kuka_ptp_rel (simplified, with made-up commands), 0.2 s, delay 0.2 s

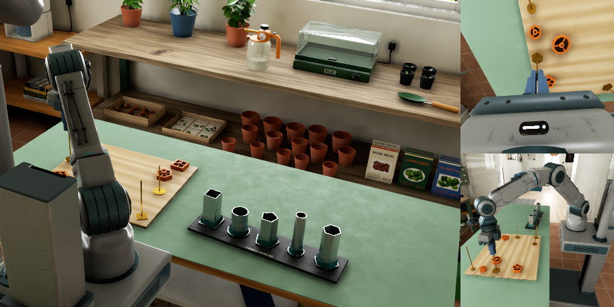R joints -50 48 -11 66 9 66 41, 518 453 146, 0 0 -100, -2 -100 0, 3. Torso joints 523. Base. Camera -868 -679 1047, 81 32 -49, 40 -91 6

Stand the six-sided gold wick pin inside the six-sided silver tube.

PTP_REL {A1 1.17, A2 -5.56, A3 -0.52, A4 5.26, A5 -0.49, A6 0.25, A7 -1.19}
GRIP(0.0)
